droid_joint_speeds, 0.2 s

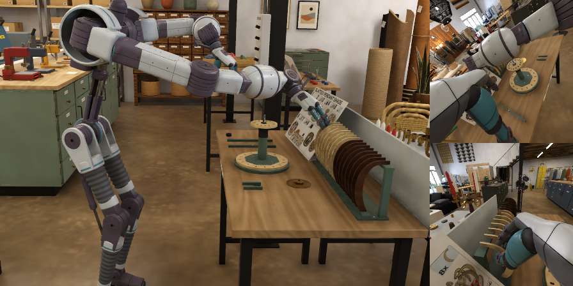R joints 86 2 -79 53 16 -91 141, 968 16 1000, 58 3 -81, 18 -98 9, 14, tips 21 41 153, 33 75 154, 9 75 155. L joints 113 65 -99 140 60 -66 60, 516 156 1122, -1 1 -100, -93 37 1, 86, tips 21 14 152, 22 -130 153, 9 -54 93. Torso joints 532. Base. Camera 880 -1812 1437, -19 94 -29, 98 21 2

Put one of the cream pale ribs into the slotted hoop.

[0.00, 0.00, 0.00, 0.01, 0.00, -0.01, 0.00, 0.90, 0.000, 0.016, 0.000, -0.006, -0.007, -0.002, -0.009, 0.000, 0.000, 0.00, 0.00, 0.00, 0.01, 0.00, 0.00, 0.00, 0.28, 0.000, 0.000, 0.000, 0.000, 0.000, 0.000, 0.000, 0.000, 0.000, 0.000, 0.000, 0.000, 0.00]
